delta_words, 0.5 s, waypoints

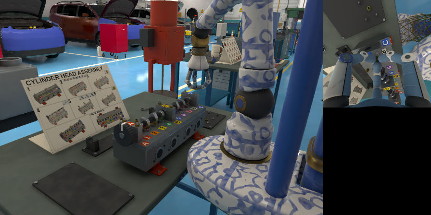R 158 303 1003, 0 100 0, 7 0 -100, 8, tips 0 -12 132, 11 6 132, -10 6 132. Base. Camera 507, 1 37 93, 100 -2 0

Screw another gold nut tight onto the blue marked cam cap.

R down 15 ccw 5 close 8t500502499i497497498m503499498 B500500500
